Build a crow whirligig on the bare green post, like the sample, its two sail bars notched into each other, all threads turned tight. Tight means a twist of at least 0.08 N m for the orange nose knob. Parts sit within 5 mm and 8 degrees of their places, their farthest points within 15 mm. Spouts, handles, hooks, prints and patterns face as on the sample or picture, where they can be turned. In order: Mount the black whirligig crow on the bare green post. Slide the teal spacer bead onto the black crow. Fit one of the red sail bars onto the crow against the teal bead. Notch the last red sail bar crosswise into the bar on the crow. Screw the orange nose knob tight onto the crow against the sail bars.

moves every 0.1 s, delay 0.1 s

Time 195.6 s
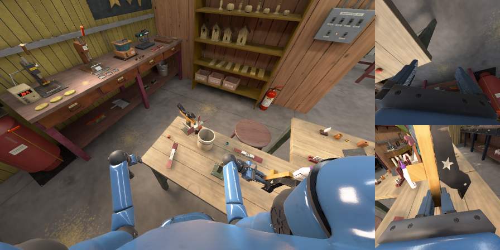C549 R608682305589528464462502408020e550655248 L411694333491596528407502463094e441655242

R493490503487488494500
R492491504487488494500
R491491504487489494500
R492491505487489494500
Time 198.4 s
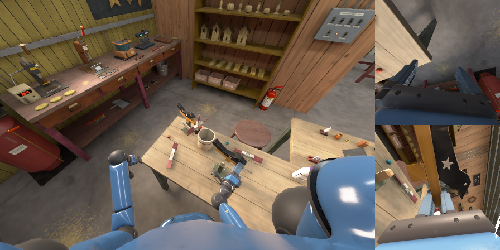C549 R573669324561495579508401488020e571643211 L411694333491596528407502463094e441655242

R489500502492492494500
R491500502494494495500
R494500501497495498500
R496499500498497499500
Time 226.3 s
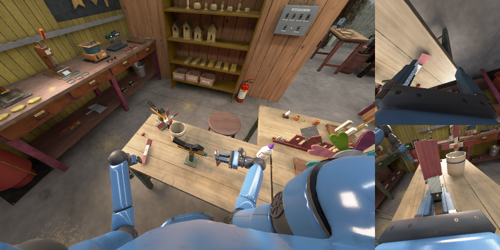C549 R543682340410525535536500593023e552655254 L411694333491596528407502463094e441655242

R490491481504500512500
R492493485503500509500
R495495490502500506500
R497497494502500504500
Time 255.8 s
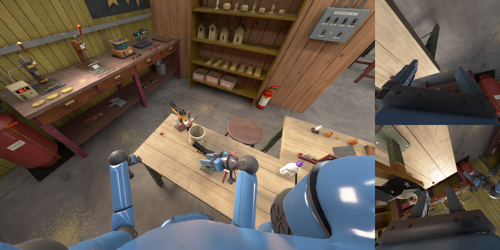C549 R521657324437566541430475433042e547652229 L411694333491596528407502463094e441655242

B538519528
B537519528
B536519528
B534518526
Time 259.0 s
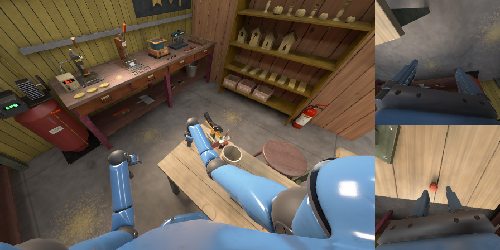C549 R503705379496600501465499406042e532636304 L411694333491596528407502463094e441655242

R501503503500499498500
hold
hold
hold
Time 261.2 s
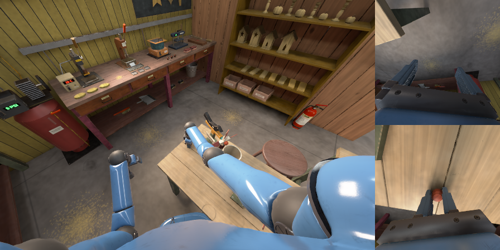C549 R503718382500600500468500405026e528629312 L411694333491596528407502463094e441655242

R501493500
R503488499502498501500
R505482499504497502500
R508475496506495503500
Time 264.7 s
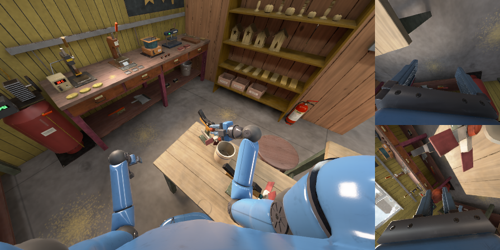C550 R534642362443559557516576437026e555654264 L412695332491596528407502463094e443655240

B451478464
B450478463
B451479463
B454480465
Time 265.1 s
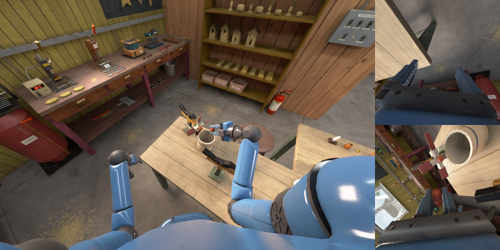C549 R533641363442558557515577437026e553654266 L411694333490595528407502463094e440655242

B458482469
R499500500 B465484474
B474488480
B484492487
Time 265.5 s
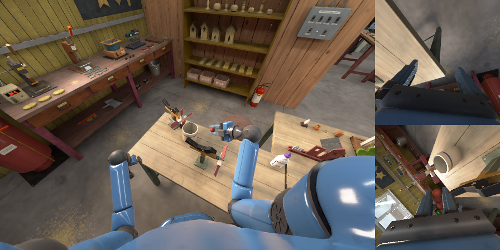C549 R533641363442558558515577438026e552654267 L411694333490595528407501463094e440655243

B493497495
hold
hold
hold
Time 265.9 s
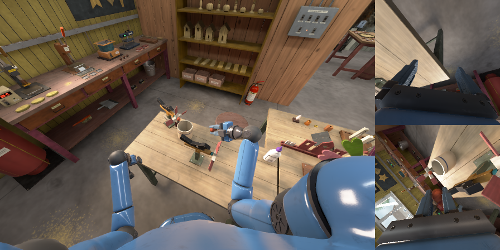C549 R533641363443558557515577438026e553654267 L411694333490595528407501463094e441655243

hold
hold
hold
hold
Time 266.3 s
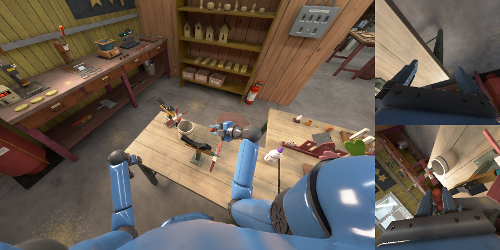C549 R533641363443559557515576437026e553654266 L411694333491596528407502463094e441655242

hold
hold
R503504499501499501500
R509509495502498503500
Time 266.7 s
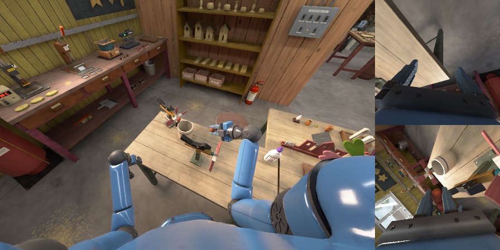C549 R533641363443558557515576437026e554654266 L411694333491596528407502463094e441655242

R516516491504496507500
R522522488505494509500
R526529485506493511500
R527533482507492513500
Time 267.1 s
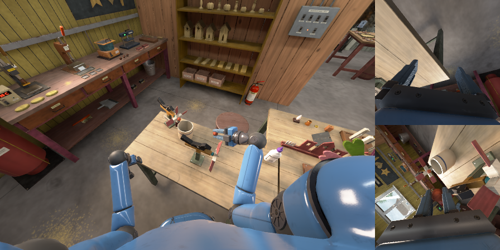C549 R540648360434550556512581442026e553655260 L411694333491595528407502463094e441655242

R524535479508492514500
R520534476508493514500
R515533472507493515500
R511532469507492515500
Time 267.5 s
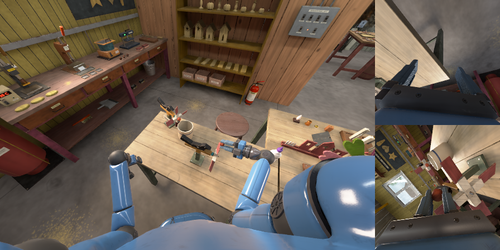C549 R551663350419527552499588453026e552655254 L411694333491596528407502463094e441655242

R508528471506493513500
R505522475505494511500
R503515482504496508500
R501509489502497505500
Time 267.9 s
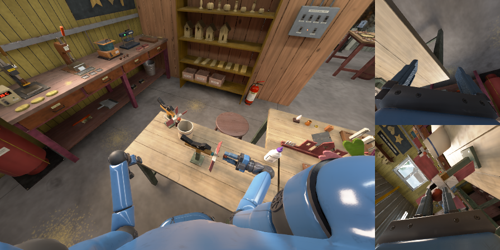C549 R554676338411504545485591461026e553655255 L411694333491595528407502463094e441655242

R500504495
hold
hold
hold
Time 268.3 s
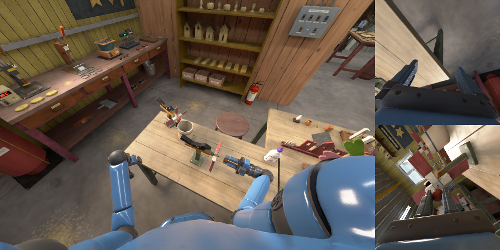C549 R555678335410499543481591462026e554655255 L411694333491596528407502463094e441655242

R495500503
R490501505500500501500
R488501506
R488501506501500501500
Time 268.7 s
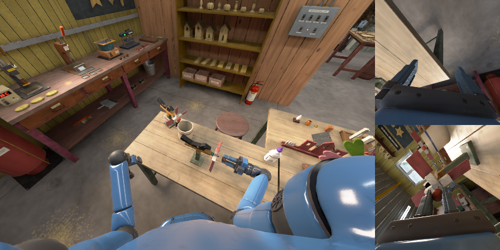C549 R552679336410499543481591462026e553655255 L411694333491596528407502463094e441655242

R491500504
R494500503
R494500503
R494500502
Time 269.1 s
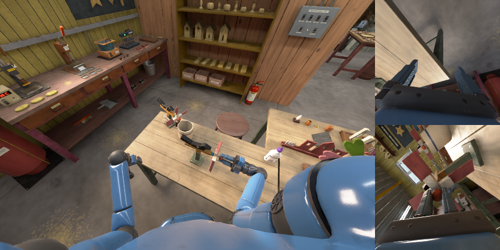C549 R548679338410498543480591463026e553655255 L411694333491596528407502463094e441655242

R497499501
hold
R500500500
hold
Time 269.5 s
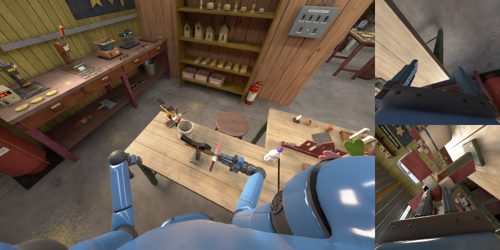C549 R547679339410498543480591463026e552655254 L411694333491596528407502463094e441655242

hold
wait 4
R499499500493500503500
R498499501484500508500
R499500501470500515500
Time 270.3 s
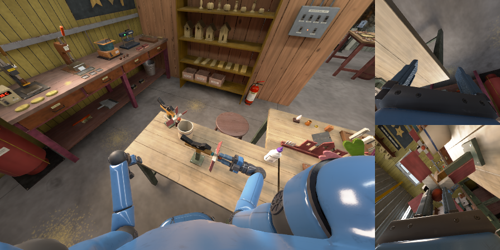C549 R547679339410498543479589459026e552655254 L411694333491596528407502463094e441655242

R500500500458499520500
R500500500454499522500
R500500500453499523500
R500500500452499523500
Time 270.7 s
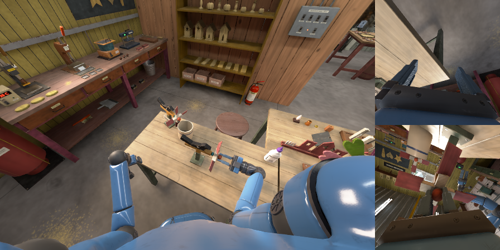C549 R547679339410498543460545420026e552655254 L411694333491596528407502463094e441655242

R500500500452499523500
R500500500452499523500
R500500500452499523500
R500499500452499523500
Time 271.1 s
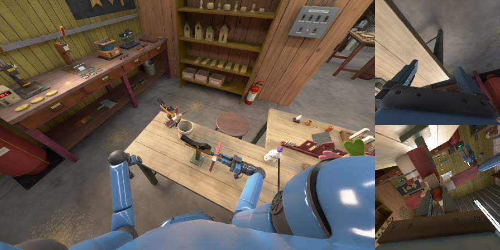C549 R547679339410498543460465415026e552655254 L411694333491596528407502463094e441655242

R500500500452499523500
R500500500453499524500
R500500500453499523500
R500499500452499523500
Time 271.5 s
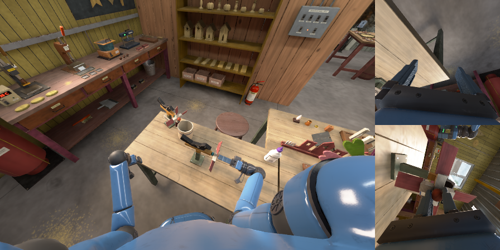C549 R547679339410498543485408463026e552655254 L411694333491596528407502463094e441655242

R500500500452499524500
R500500500452499524500
R500500501452499523500
R500500500453499523500
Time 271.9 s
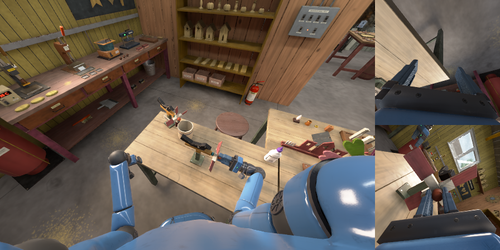C549 R547679339410498543519408535026e552655254 L411694333491596528407502463094e441655242

R500500500453499523500
R500500500452499523500
R500500500452499523500
R500500500452499523500
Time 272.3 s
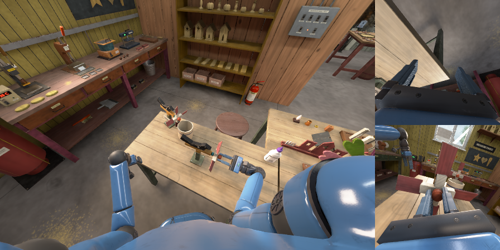C549 R547679339410498543541465584026e552655254 L411694333491596528407502463094e441655242

R500500500452499523500
R500500500452499523500
R500500500452499523500
R500500500452499523500
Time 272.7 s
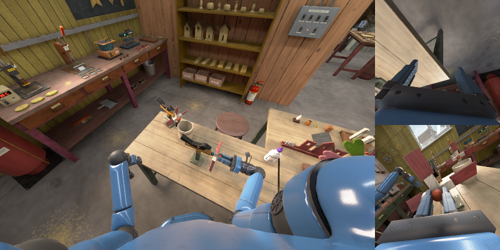C549 R546679339410498543538544581026e552655254 L411694333491596528407502463094e441655242

R500500500452499523500
R500500500452499523500
R500500500455499522510
R501500499473499513507
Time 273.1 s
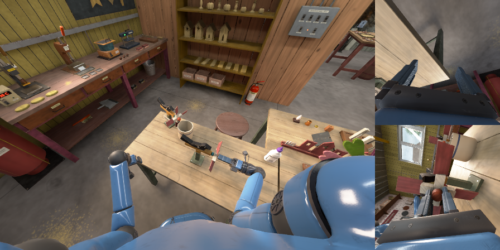C549 R546679339410498543511596527026e552655254 L411694333491596528407502463094e441655242

R502500499496500502509
R502500499521500489500
R501500499540501480500
R500499500548501477500
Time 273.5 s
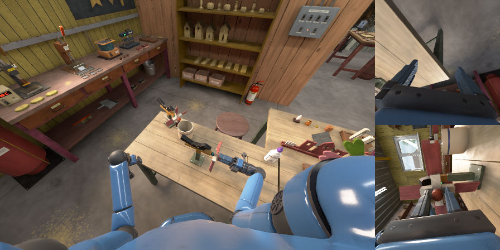C549 R547679339410498543506598518036e552655254 L411694333491596528407502463094e441655242

R499499500549501477500
R500500500548501477500
R500500500549501476500
R500500500549501476500
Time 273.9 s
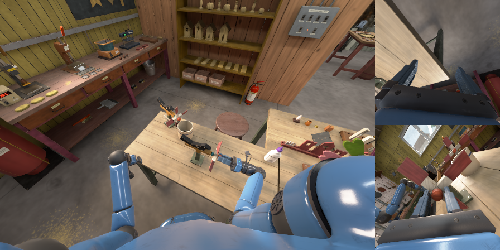C549 R547679339410498543535554577035e552655254 L411694333491596528407502463094e441655242

R500500500549501476500
R500500500549501477500
R500499500549501477500
R500499500549501476500
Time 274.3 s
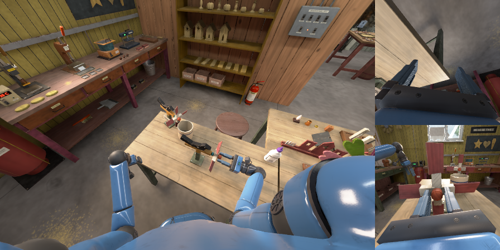C549 R547679339410498543542473587035e552655254 L411694333491596528407502463094e441655242

R500500499549502476500
R500500499549501477500
R500500500549501477500
R500500500549501476500
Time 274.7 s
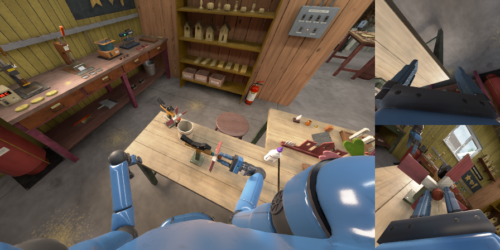C549 R547679339410498543522411540035e552655254 L411694333491596528407502463094e441655242

R500500500548501476500
R500499500548501476500
R500499500549501477500
R500500500549501477500
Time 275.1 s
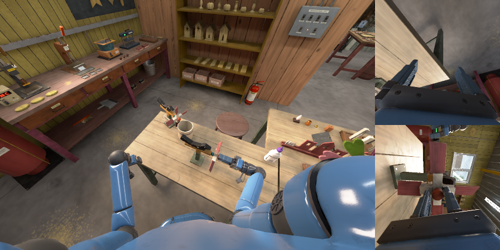C549 R547679339410498543486406468035e552655254 L411694333491596528407502463094e441655242

R500500500549502476500
R500500500549502476500
R500500500549501476500
R500500500549501476500
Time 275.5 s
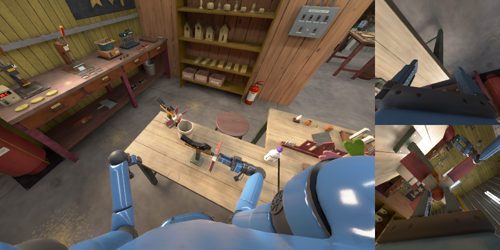C549 R547679339410498544460463416035e552655254 L411694333491596528407502463094e441655242

R500500500549501476500
R500500500549501477500
R500499500549501477484
R500499499549502476500
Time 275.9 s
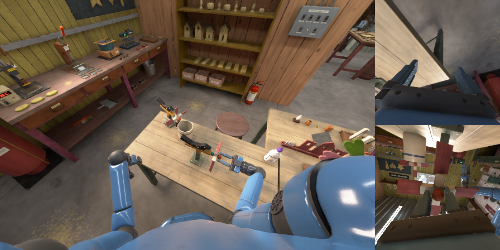C549 R547679339410498543460544419035e552655255 L411694333491596528407502463094e441655242

R500500499545502478500
R500500500528501486500
hold
hold
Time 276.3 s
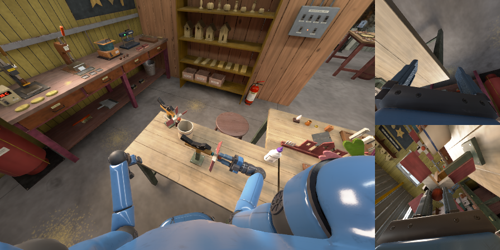C549 R547679339410498544480591463027e552655254 L411694333491596528407502463094e441655242

R500500500
hold
R500500500500500500504
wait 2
R500500500479499510500
R500499500458499520500
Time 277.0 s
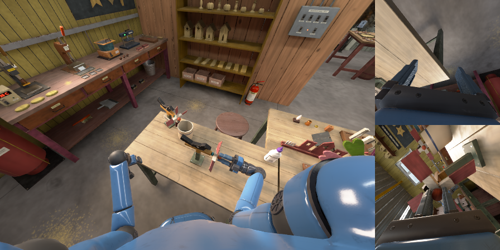C549 R547679339410498543480591464026e552655254 L411694333491596528407502463094e441655242

R500499500452499523500
R500500500452499524500
R500500500451499524500
R500499500451499524500
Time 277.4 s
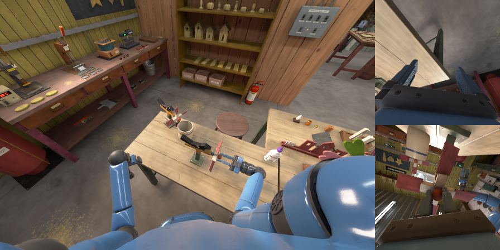C549 R547679339410498543459538417026e552655254 L411694333491596528407502463094e441655242

R500499500451499524500
R500500501451499524500
R500500501451499524500
R500500501451499524500
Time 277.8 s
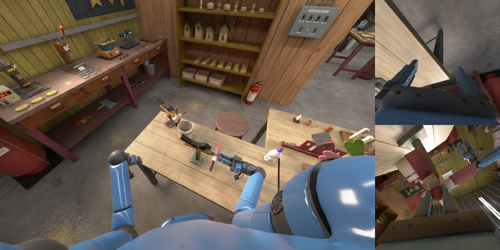C549 R547679339410498543462457418026e552655254 L411694333491595528407502463094e441655242

R500500501451499524500
R500500501451499524500
R500500501451500524500
R500500501451500524500
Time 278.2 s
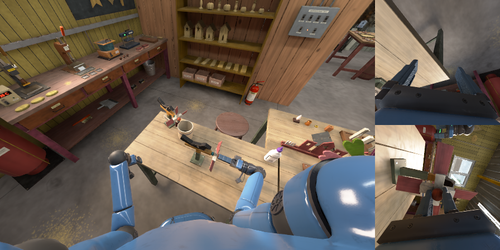C549 R547679339410498543490404473026e553655255 L411694333491595528407502463094e441655242

R500501501451500524500
R500501501451500524500
R500501501451500523500
R500501501451499523500
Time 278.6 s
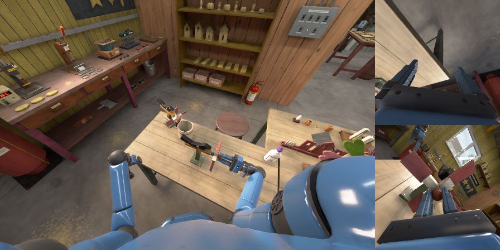C549 R547679339410498543524414546026e553655255 L411694333491595528407502463094e441655242

R500501500451499524500
R500501500450500523500
R500501500450499523500
R499501500451499523500
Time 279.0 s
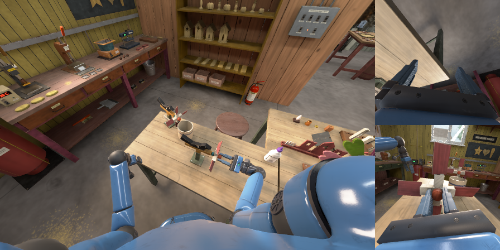C549 R547679339410498543542481588026e552655255 L411694333491595528407502463094e441655242

R499501500451499523500
R499501500450499523500
R499501500450499523500
R499501500451499523500
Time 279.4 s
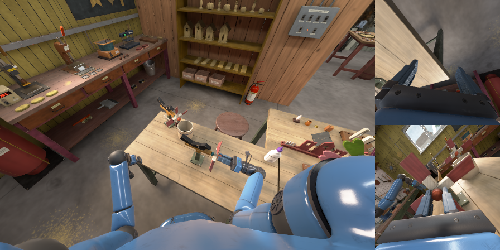C549 R547679339410497543533559573026e552655255 L411694333491595528407502463094e441655242

R499500500451499523500
R500500500454499522510
R500500500472499513507
R500500500495500502509
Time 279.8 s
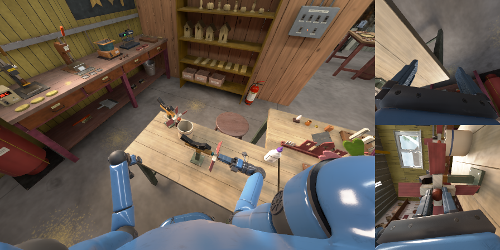C549 R547679339410497543503599512026e552655254 L411694333491595528407502463094e441655242

R499500500520501490500
R500500500540501481500
R500500499548501477500
R500500500549501476500
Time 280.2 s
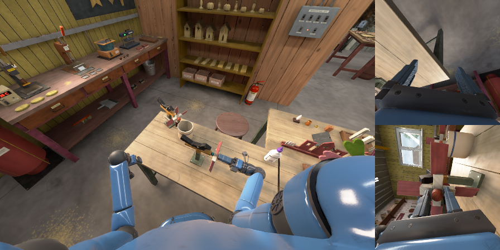C549 R547679339410498543514593535035e552655254 L411694333491596528407502463094e441655242

R500500500549501476500
R500499500549501476500
R500499500549501476500
R500500500549501477500
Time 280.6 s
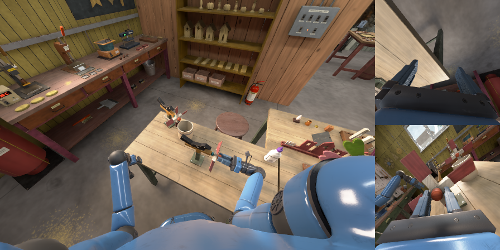C549 R547679339410498543540534585035e552655254 L411694333491596528407502463094e441655242

R500500500549501477500
R500500500549502477500
R500500500548502476500
R500500500548501476500
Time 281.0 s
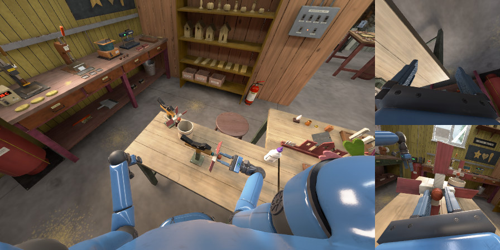C549 R547679339410497543540454579035e552655254 L411694333491596528407502463094e441655242

R500499500549501476500
R501499500549501476500
R501500500549501476500
R500500500549501477500
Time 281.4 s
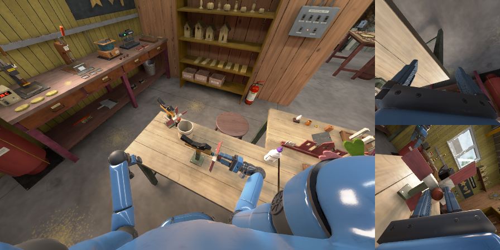C549 R547679339410498544513403522035e552655254 L411694333491596528407502463094e441655242

R500500500549501477500
R500500500549501476500
R500500500549501476500
R500499500549501476500
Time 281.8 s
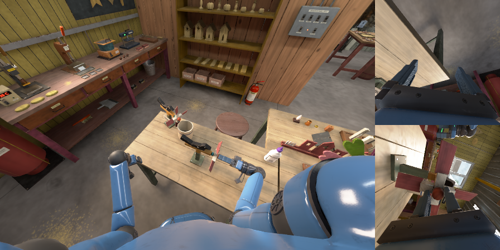C549 R547679339410497543478416450035e552655255 L411694333491596528407502463094e441655242

R500499500548502476500
R500500499548502476500
R500500499549501476500
R500500500549501477500
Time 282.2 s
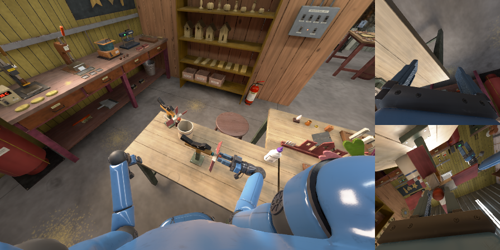C549 R547679339410498544457483411035e552655254 L411694333491596528407502463094e441655242

R500500500549501477500
R500500500549501476484
R500500500549501476500
R500500500545501478500
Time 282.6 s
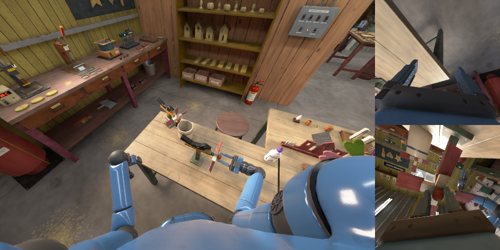C549 R547679339410498543465562430035e552655254 L411694333491596528407502463094e441655242

R500499500528501486500
R500499500510501495500
hold
R500500500
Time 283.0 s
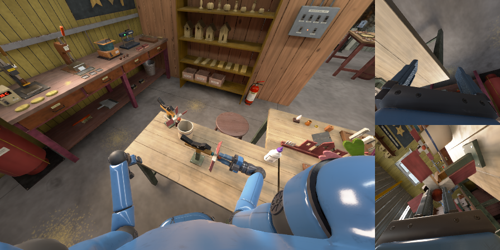C549 R547679339410498543481591464026e552655254 L411694333491596528407502463094e441655242

hold
hold
R500500500479499510500
R500500500458499520500
R500500500452499524500
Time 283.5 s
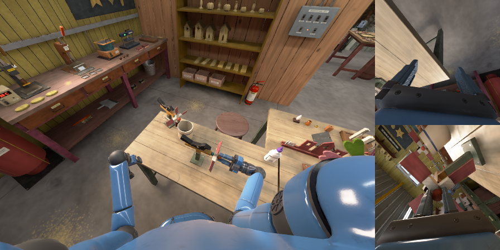C549 R547679339410498543475585453026e552655254 L411694333491596528407502463094e441655242

R500500500451499524500
R500499500451499524500
R500499500451499524500
R500499500451499524500
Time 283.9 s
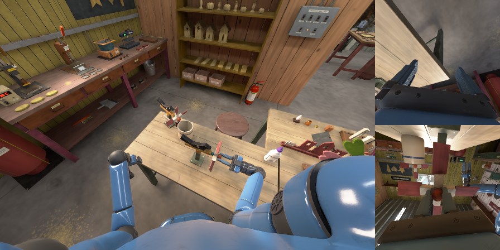C549 R547679339410498543457518411026e552655254 L411694333491596528407502463094e441655242

R500499500451499524500
R500500500451499524500
R500500500451499524500
R500500501451499524500
